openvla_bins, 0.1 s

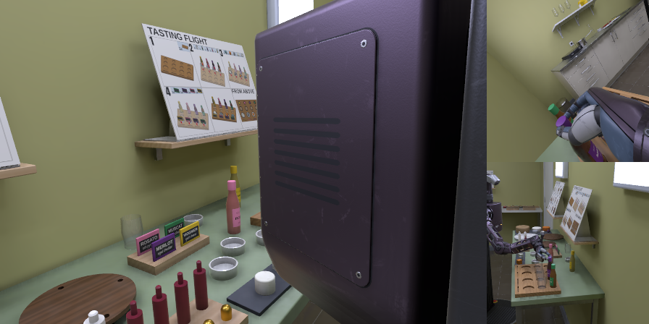R 198 -18 1019, -16 9 98, 99 5 15, 7, tips 13 26 104, 13 53 105, 6 38 52, -8 36 47, -18 35 43. Base. Camera 1178, -4 -98 -18

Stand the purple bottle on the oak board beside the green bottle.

126 129 128 127 129 126 0 128 128 128 128 128 128 128 128 128 128 128 128 128 128 128 128 128 128
